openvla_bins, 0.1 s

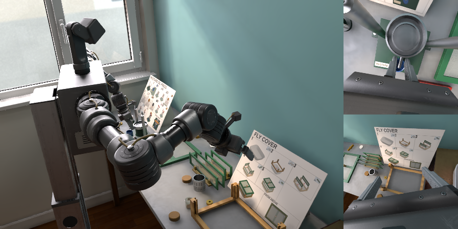R 222 130 1180, 48 44 76, 76 22 -61, 110. L -253 79 2124, 31 82 49, 43 34 -84, 20. Base. Camera 1002, -7 -91 -41

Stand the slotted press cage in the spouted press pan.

128 128 128 128 128 128 255 127 122 125 129 129 128 47 128 128 128
